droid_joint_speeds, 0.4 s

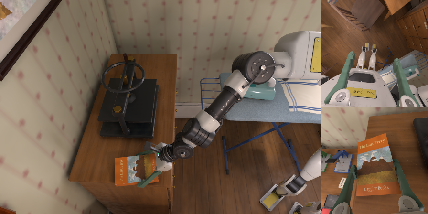R joints -56 144 36 59 -33 -11 -22, 813 -618 22, 58 -40 -70, -57 -82 0, 114. L joints 169 -5 -93 90 -79 57 -171, 350 -60 379, 0 0 -100, 0 -100 0, 124. Torso joints 510. Camera 932 -284 877, -37 -49 -79, -76 65 -5

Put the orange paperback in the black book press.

[0.20, -0.12, -0.02, 0.33, -0.17, -0.16, 0.12, 0.16, 0.00, 0.00, 0.01, 0.01, 0.00, 0.00, 0.01, 0.00, 0.000]
